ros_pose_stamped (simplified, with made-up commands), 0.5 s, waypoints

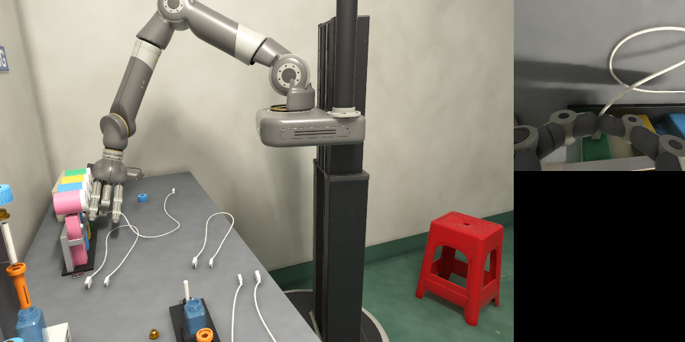R 656 67 44, 24 26 -94, -36 92 16, 0, tips 0 -13 159, 30 125 157, 0 8 160, -30 126 156. Base. Camera 234 1105 462, -5 -96 -28, -100 7 -4
pose: {position: {x: 0.6556, y: 0.0669, z: 0.0444}, orientation: {x: -0.172, y: 0.969, z: 0.107, w: 0.140}}
gripper: {position: 0.0000}
thumb: {thumb_x: 0.0000, thumb_y: -0.0130, thumb_z: 0.1590}
index: {index_x: 0.0303, index_y: 0.1252, index_z: 0.1565}
middle: {middle_x: 0.0000, middle_y: 0.0078, middle_z: 0.1604}
ring: {ring_x: -0.0303, ring_y: 0.1256, ring_z: 0.1559}
base: {forward: 0.0000, left: 0.0000, turn_left: 0.000}

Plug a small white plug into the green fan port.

pose: {position: {x: 0.6674, y: 0.0747, z: 0.0488}, orientation: {x: -0.176, y: 0.968, z: 0.106, w: 0.146}}
thumb: {thumb_x: 0.0000, thumb_y: -0.0052, thumb_z: 0.1541}
index: {index_x: 0.0303, index_y: 0.1271, index_z: 0.1547}
middle: {middle_x: 0.0000, middle_y: -0.0048, middle_z: 0.1525}
ring: {ring_x: -0.0303, ring_y: 0.1253, ring_z: 0.1562}
base: {forward: 0.0002, left: 0.0000, turn_left: 0.000}
